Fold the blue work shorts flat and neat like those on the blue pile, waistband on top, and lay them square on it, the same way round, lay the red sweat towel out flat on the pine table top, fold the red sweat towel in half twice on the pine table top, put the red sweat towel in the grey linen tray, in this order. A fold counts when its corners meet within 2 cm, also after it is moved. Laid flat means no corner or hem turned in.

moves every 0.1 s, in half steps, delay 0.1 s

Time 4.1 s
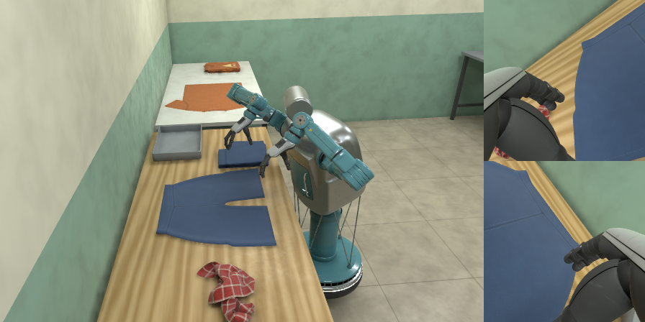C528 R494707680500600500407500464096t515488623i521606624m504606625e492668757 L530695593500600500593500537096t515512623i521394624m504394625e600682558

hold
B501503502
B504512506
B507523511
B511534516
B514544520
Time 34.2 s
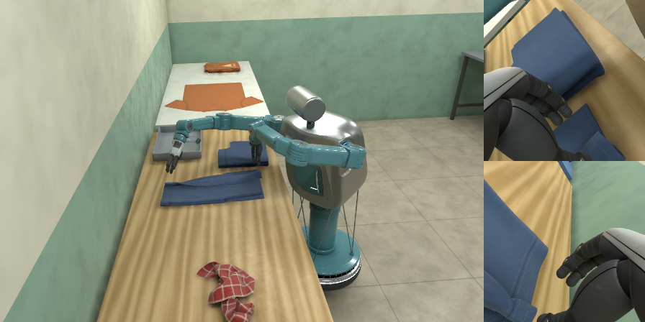C528 R413732672469594487484481403047t515516624i521578625m504578625e473705756 L516733691502599490519490402047t515484624i521422625m504422626e557685612

Le506494492
L498500500
hold
hold
hold
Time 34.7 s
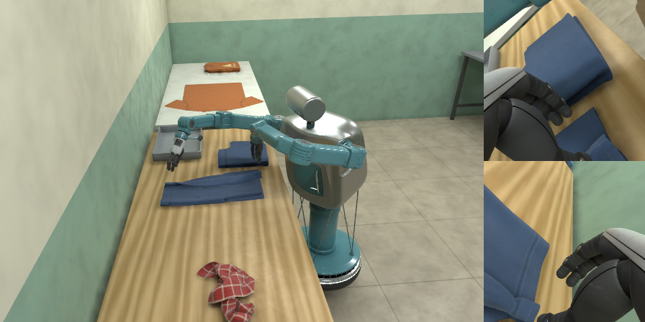C528 R414731672472595490480484403047t515516624i521578625m504578625e473704756 L516731691502600493522493403047t515484624i521422625m504422626e558684611

R500500498
R502500496
hold
R500500500
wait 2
R498502498502498500500 L498500494502494500500t500505500i500495500m500495500
R494506496506496502500 L496500488502488498500t500511500i500489500m500489500
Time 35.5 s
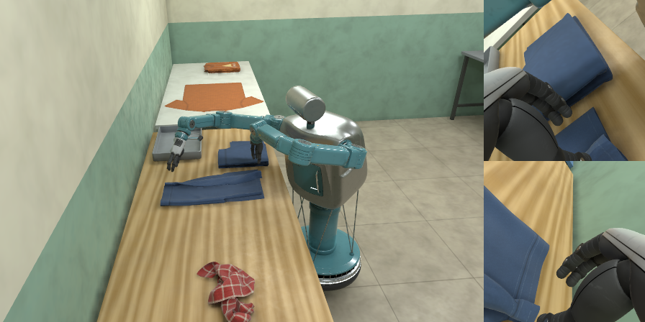C528 R414731672472595490480484403047t515516624i521578625m504578625e473704755 L516731691502600493522493403047t515484624i521422625m504422626e558684610

R492508494508496502500 L494502484504484498500t500516500i500484500m500484500
R492508494508496502500 L494502484504482498500t500518500i500483500m500483500
R492508494508494502500 L492502482504480498500t500518499i500486500m500483500
R492510494510492502500 L492504482504476496500t500512498i500491499m500488499
R490512492510492504500 L490506478504474496500i500494499
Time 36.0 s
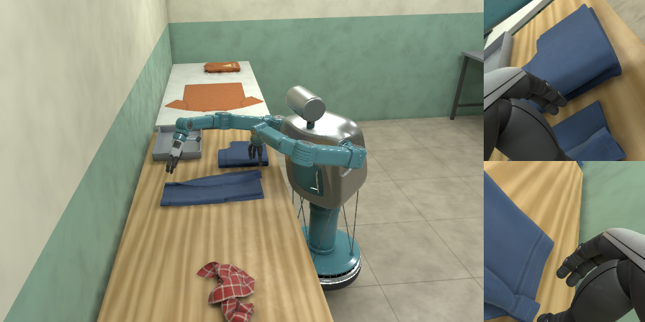C528 R412733671470595496485491401047t515516624i521578625m504578625e472704750 L514732686504600497538496408095t515508624i521399625m504398626e561683606

R490512492510492504500 L490506478504474498500e518488480
R490514494510494504500 L488506476506472498500m500499500e518486482
R490514492510494504500 L488506476506470496500e518484484
R490516494510492504500 L486508474506468496500
R490516494510492502500 L486510474506466498500
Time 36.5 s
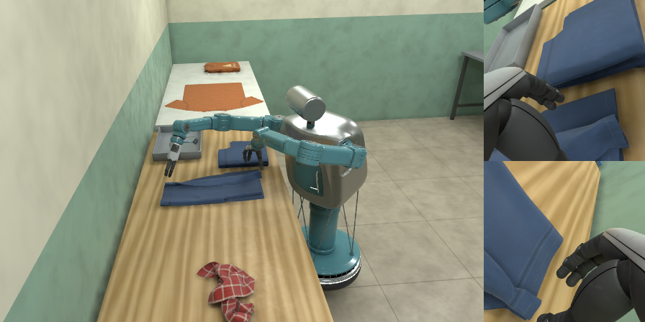C528 R409736669467594503493500400047t515516624i521578625m504578625e471704743 L511734680508600504561498421096t515512623i521395624m504394625e566680601

R492514494510494502500 L484508474506466498500
R496514494510496504500 L484510474506466496500
R496516496508498504500e500494490 L482512474504464496500
R496518498506498502500 L484512476504464496500
R496516498506498500500 L484512478506466498500e514472504
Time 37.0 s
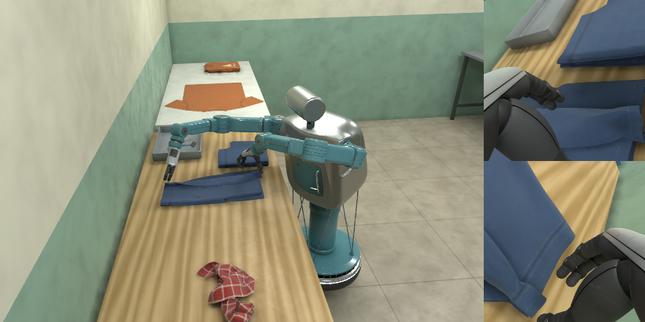C528 R408741668464593509497509400047t515516624i521578625m504578625e471703738 L507737673508599511584500445096t515512623i521395624m504394625e570675600

R498518496506498500500 L482514476506466498500
R500516496506498502500 L482516476506466498500
R498516498506498502500 L484516480506468498500
R498516498 L484516482504470498500
R500516498504500500500 L482516482504470498500e500482516
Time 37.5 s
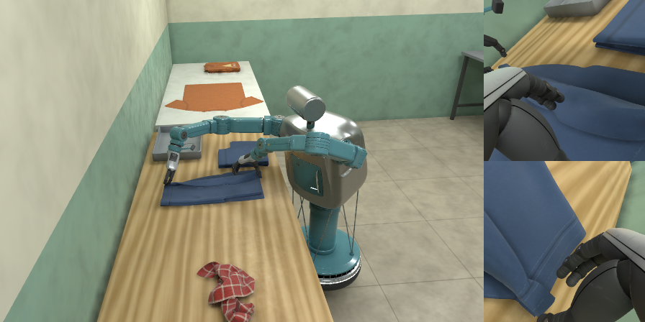C528 R407745667463592514499514401047t515516624i521578625m504578625e470704736 L502740667505598519596500474096t515512623i521395624m504394625e571670602

R500514500 L484516484504472498500
R500512500502500500500 L486516484504474500500e496502504
R498512500502500500500 L486516486504476500500e492518494
R498512498 L486514486504478500500e492520492
R500508498502500502500 L488510490504480500500e494508500
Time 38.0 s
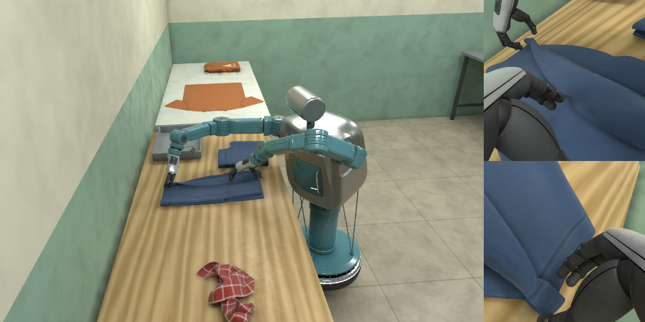C528 R407749667463592516499516401047t515516624i521578625m504578625e470706735 L498745663501597524600500498096t515512623i521395624m504394625e570671603

R502508500 L492510492504484500500
hold
L498502498
hold
hold
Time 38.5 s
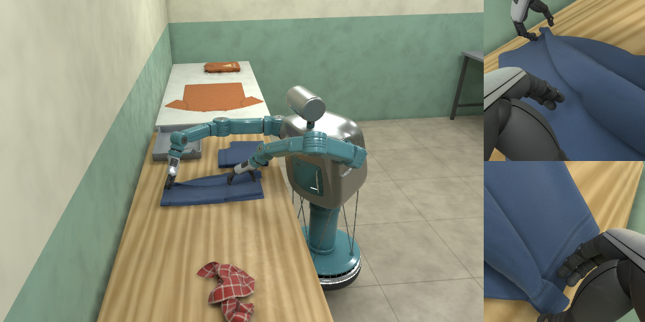C528 R407750667462591516499517401047t515516624i521578625m504578625e470706735 L496746662498597526600500507096t515512623i521395624m504394625e569672603

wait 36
L502498500498504502500t500491502i500507501m500504500
L504496500498508502500t500485502i500512501m500509500
L504492500498510502500t500484501i500514500m500512500
L504492502498512504500t500488500i500512500m500512500
L506492502498512504500t500490500i500512500m500512500
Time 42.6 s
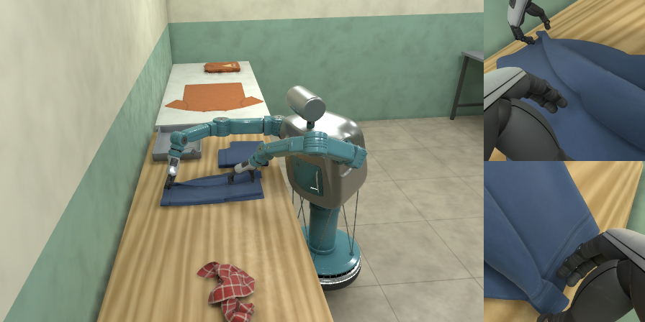C528 R407750667462591516499517401047t515516624i521578625m504578625e470706735 L497745662498597525600502501075t515497625i521409625m504404625e570671602

L506492502498514504500t500488500i500513500m500512500
L506492502496516506500t500493500i500511500m500512500
L508492502496516506500t500496500i500505500m500511500
L508492500498516506500t500497500i500503500m500505500
L508492500498518506500m500504500
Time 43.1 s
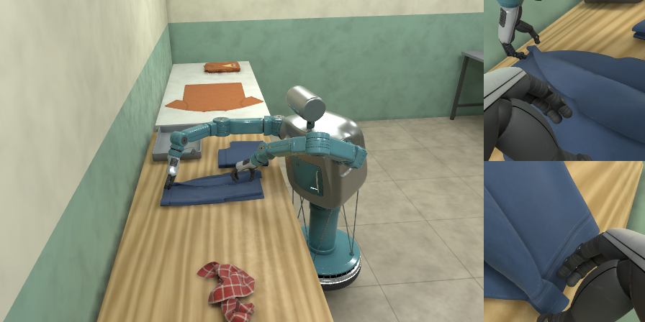C528 R407750667462591516499517401047t515516624i521578625m504578625e470706735 L499743662497598522599506487048t515486625i521424625m504422625e572671599

L508494502498520506500t500496500
L508492504498520506500t500496500i500504500m500502500e510496492
L510492504498520508500t500499500i501500500e512496490
L510494502498520508500i500499500e510502488
L510496502500522508500e508508486
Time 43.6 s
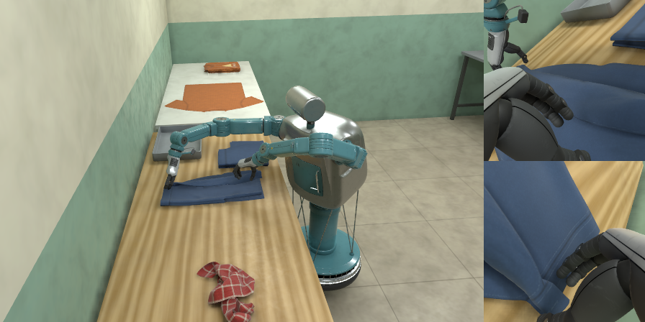C528 R407750667462591516499517401047t515516624i521578625m504578625e470706735 L501741663494598521594513469041t515481625i521426625m504425625e575671597

L510496504500522508500
L512496504500522510500
L512496504500524510500
L512498502502524510500
L512498504502526510500
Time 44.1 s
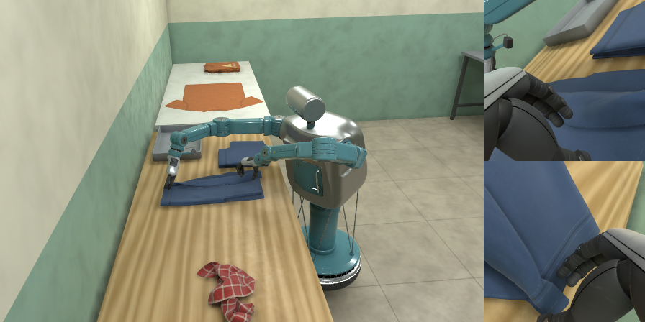C528 R407750667462591516499517401047t515516624i521578625m504578625e470706735 L504740664490597522584520449042t515482625i521425625m504425625e577676591

L514500506502526510500
L514502506504526512500
L516504508504530512500
L516506510504532512500
L516508512506532512500
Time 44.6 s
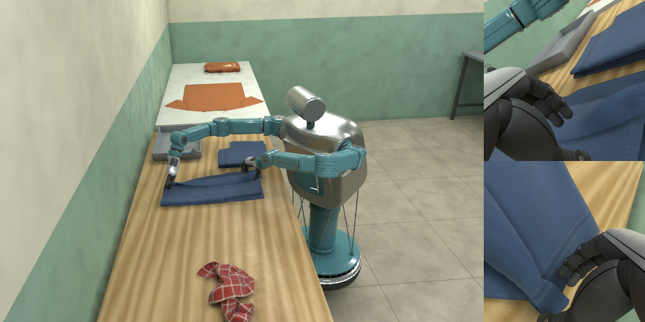C528 R407750667462591516499517401047t515516624i521578625m504578625e470706735 L508740666487595528565530430042t515482625i521425625m504425625e579692583

L518508514508532512500
L518508514510532514500
L516510516510532512500
L516512518510530510500e496564506
L516512520510528510500e494556512
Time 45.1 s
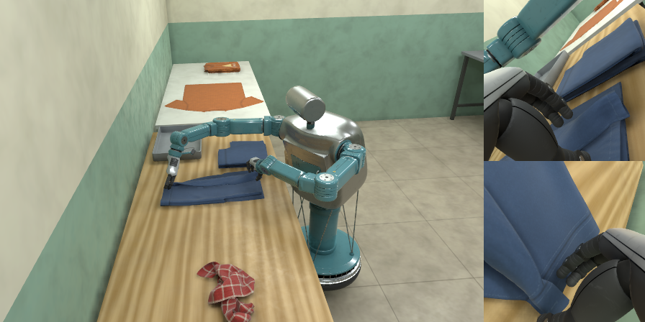C528 R407750667462591516499517401047t515516624i521578625m504578625e470706735 L512742670486591540538542418042t515482625i521425625m504425625e578713582

L512512518510526508500e492554514
L510514518510524506500e490550516
L508514516510520506500e490540516
L506510516508516504500e492532516
L506508516508512502500e492526516
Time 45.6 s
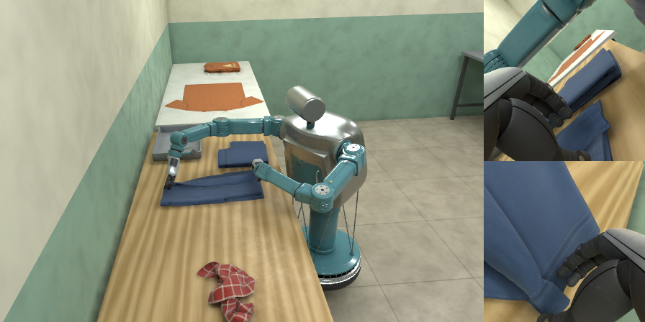C528 R407750667462591516499517402047t515516624i521578625m504578625e470706735 L515745676490585551517552416042t515482625i521425625m504425625e576725586

L502510514506510502500
L500512510506508500500
L500510510504504500500
L500508512504502500500
L500506512502502500500
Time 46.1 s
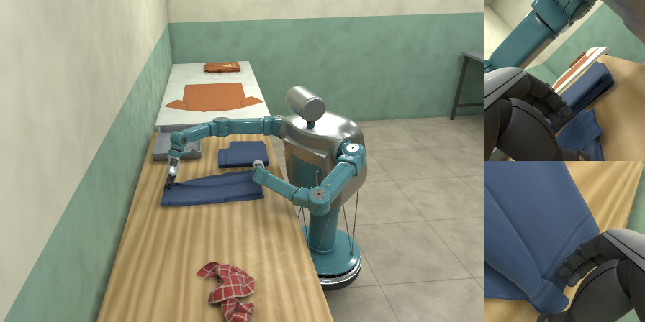C528 R407750667462591516499517402047t515516624i521578625m504578625e470706735 L516748679493583556510556418042t515482625i521425625m504425625e574730589

L500504512
L500502512
L500500512
L498500512
L498500512
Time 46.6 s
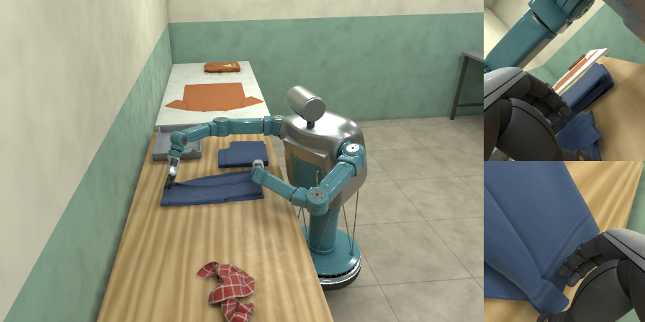C528 R407750667462591516499517401047t515516624i521578625m504578625e470706735 L516749683494582557510557418042t515482625i521425625m504425625e573731591

L500500510
L500500510
L500500512
L498500510
L500500508
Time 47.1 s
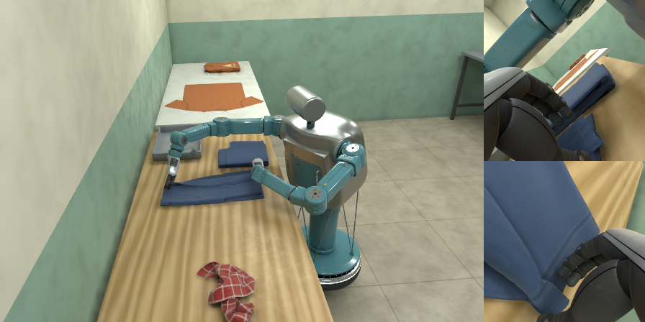C528 R407750667462591516499517401047t515516624i521578625m504578625e470706735 L516749686494582557510557418042t515482625i521425625m504425625e571731592

L500500504
L500500502
hold
hold
L500500504494500500500t500505500i500494500m500494500
L500502506486500500500t500511500i500489500m500489500
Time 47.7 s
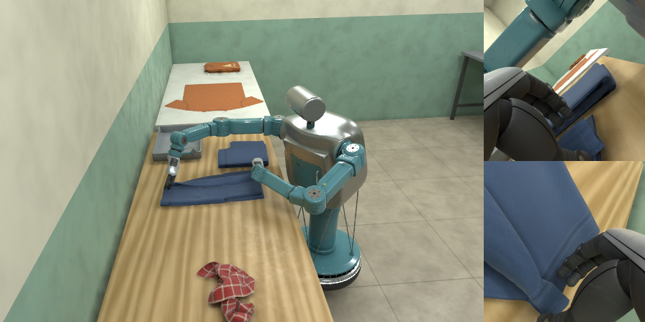C528 R407750667462591516499517402047t515516624i521578625m504578625e470706735 L516749687494583556510557418043t515482625i521424625m504425625e571730593

L500502508480500498500m500490500
L498502508476500498500
L498504510472500496500t500506500e472436514
L500506512470500496500e470430520
L500506512470500498500t501505499
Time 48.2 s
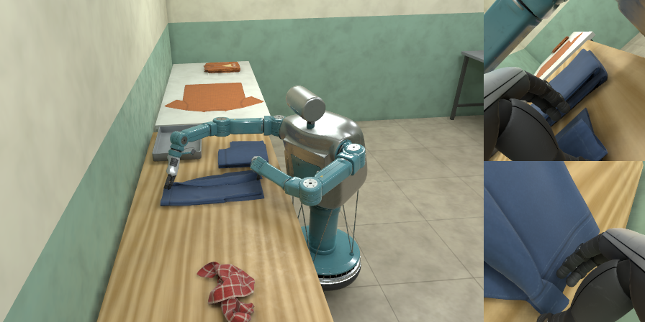C528 R407750667462591516499517402047t515516624i521578625m504578625e470706735 L515750688496593537511537408063t515492625i521414625m504414625e564715596

L500508512470500498500
L500506512470500496500
L500506510474500498500
L500506508478500498500
L500504506482500498500t500498500
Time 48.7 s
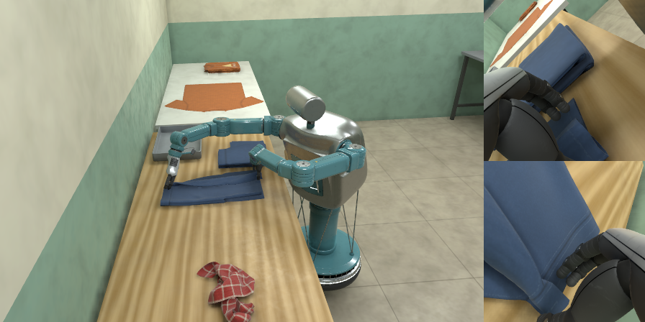C528 R407750667462591516499517402047t515516624i521578625m504578625e470706735 L515752690499599511511511401067t515495624i521414625m504414625e558701604

Lt500498501
Lt500498501
hold
hold
L500500502
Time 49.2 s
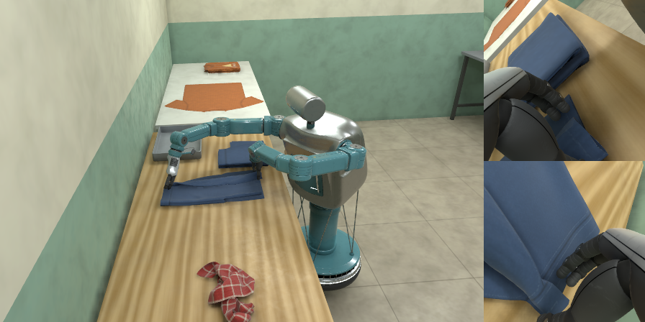C528 R407750667462591516499517401047t515516624i521578625m504578625e470706735 L515752691499600505511505401065t515493625i521414625m504414625e557700606

hold
L500500502
L500498504
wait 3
R500500502t500502500i500498500m500498500 L500500502t500499500i500502500m500502500
R500500504498500500500t500505500i500495500m500495500 L500500504t500496500i500505500m500505500
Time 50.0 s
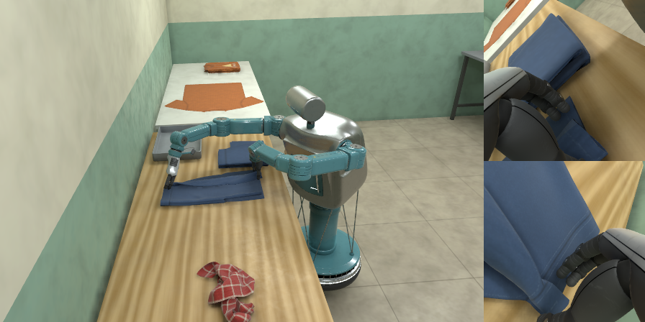C528 R407750667462591516499517401047t515516624i521578625m504578625e470706735 L515752691499600505511505401065t515493625i521414625m504414625e557699606

R500500506496500500500 L500500506i500505500
R500500504t500505500i500495500m500495500 L500500506t500496500i500505500m500505500
R498500504496500500500t500504500i500495500m500495500 L500500506t500496500i500505500m500505500
R498500504t500504500i500495500m500495500 L498500506i500505500m500505500
R500500504496500498500t500504500i500495500m500495500 L498500508t499496500i500505500m500505500
